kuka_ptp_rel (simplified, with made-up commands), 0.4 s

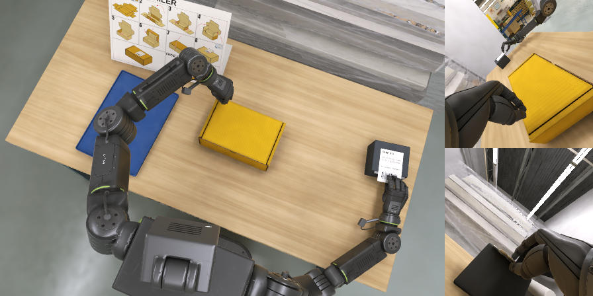R joints 7 24 31 64 127 -50 -109, 550 -484 879, 89 15 -43, 43 7 90, 3, tips 13 30 104, 18 46 105, 4 44 106, -11 43 102, -23 46 92. L joints 66 31 -62 68 97 -76 -61, 583 123 936, 0 0 -100, -1 100 0, 0, tips 13 -38 104, 18 -46 106, 3 -41 105, -11 -42 102, -23 -43 92. Torso joints 740. Base. Camera 95 -60 2165, 26 9 -96, 37 -93 1

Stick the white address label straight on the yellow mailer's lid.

R: PTP_REL {A1 -1.60, A2 0.29, A3 0.29, A4 2.79, A5 -0.14, A6 0.94, A7 1.87}
R: GRIP(0.0)
R: SET_thumb({thumb_x 0.2, thumb_y 7.2, thumb_z -2.6})
R: SET_index({index_x -0.4, index_y -4.2, index_z -1.9})
R: SET_middle({middle_x -0.1, middle_y -2.0, middle_z -1.7})
R: SET_ring({ring_x 0.4, ring_y -1.9, ring_z -0.6})
R: SET_little({little_x 0.0, little_y -4.8, little_z 0.1})
